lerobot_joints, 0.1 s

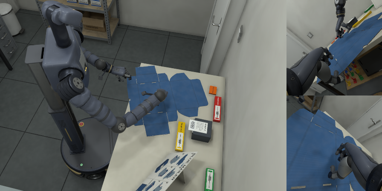R joints 38 20 -46 75 62 -62 -41, 561 -56 42, 0 0 -100, 35 94 0, 25, tips 16 19 106, 16 75 107, 6 43 74, -10 40 65, -21 39 59. L joints -26 37 -31 124 -39 -29 55, 363 142 47, 47 -10 -88, -82 33 -48, 27, tips 16 -17 107, 16 -76 107, 6 -43 74, -10 -40 66, -21 -40 59. Torso joints 823. Base. Camera 303 -999 1437, 9 58 -81, 99 -15 1
{"right_j1.pos": 37.6, "right_j2.pos": 19.7, "right_j3.pos": -45.5, "right_j4.pos": 74.9, "right_j5.pos": 61.7, "right_j6.pos": -62.3, "right_j7.pos": -41.0, "right_grip.pos": 26, "right_thumb_x.pos": 16.1, "right_thumb_y.pos": 18.9, "right_thumb_z.pos": 106.5, "right_index_x.pos": 16.4, "right_index_y.pos": 75.2, "right_index_z.pos": 107.3, "right_middle_x.pos": 6.1, "right_middle_y.pos": 43.5, "right_middle_z.pos": 74.1, "right_ring_x.pos": -9.9, "right_ring_y.pos": 40.2, "right_ring_z.pos": 65.5, "right_little_x.pos": -21.5, "right_little_y.pos": 39.1, "right_little_z.pos": 59.0, "left_j1.pos": -26.3, "left_j2.pos": 36.6, "left_j3.pos": -30.7, "left_j4.pos": 123.9, "left_j5.pos": -39.1, "left_j6.pos": -28.7, "left_j7.pos": 55.5, "left_grip.pos": 28, "left_thumb_x.pos": 16.2, "left_thumb_y.pos": -17.4, "left_thumb_z.pos": 107.3, "left_index_x.pos": 16.3, "left_index_y.pos": -75.9, "left_index_z.pos": 107.3, "left_middle_x.pos": 6.2, "left_middle_y.pos": -43.5, "left_middle_z.pos": 74.2, "left_ring_x.pos": -10.4, "left_ring_y.pos": -40.1, "left_ring_z.pos": 65.9, "left_little_x.pos": -21.0, "left_little_y.pos": -39.6, "left_little_z.pos": 59.3, "t1.pos": 822.6, "forward.pos": 0.0, "left.pos": 0.0, "turn_left.pos": 0.0}

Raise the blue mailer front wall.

{"right_j1.pos": 37.3, "right_j2.pos": 19.6, "right_j3.pos": -45.6, "right_j4.pos": 74.3, "right_j5.pos": 61.7, "right_j6.pos": -61.8, "right_j7.pos": -41.6, "right_grip.pos": 29, "right_thumb_x.pos": 15.9, "right_thumb_y.pos": 16.7, "right_thumb_z.pos": 106.4, "right_index_x.pos": 16.4, "right_index_y.pos": 77.0, "right_index_z.pos": 107.4, "right_middle_x.pos": 6.1, "right_middle_y.pos": 43.6, "right_middle_z.pos": 74.7, "right_ring_x.pos": -10.0, "right_ring_y.pos": 40.2, "right_ring_z.pos": 65.9, "right_little_x.pos": -21.3, "right_little_y.pos": 39.1, "right_little_z.pos": 59.5, "left_j1.pos": -26.5, "left_j2.pos": 36.0, "left_j3.pos": -30.5, "left_j4.pos": 122.9, "left_j5.pos": -39.7, "left_j6.pos": -27.9, "left_j7.pos": 55.8, "left_grip.pos": 29, "left_thumb_x.pos": 16.6, "left_thumb_y.pos": -16.7, "left_thumb_z.pos": 107.0, "left_index_x.pos": 16.2, "left_index_y.pos": -76.5, "left_index_z.pos": 107.5, "left_middle_x.pos": 6.2, "left_middle_y.pos": -43.5, "left_middle_z.pos": 73.7, "left_ring_x.pos": -10.7, "left_ring_y.pos": -40.3, "left_ring_z.pos": 65.9, "left_little_x.pos": -20.6, "left_little_y.pos": -39.5, "left_little_z.pos": 59.5, "t1.pos": 822.6, "forward.pos": 0.0, "left.pos": 0.0, "turn_left.pos": 0.0}
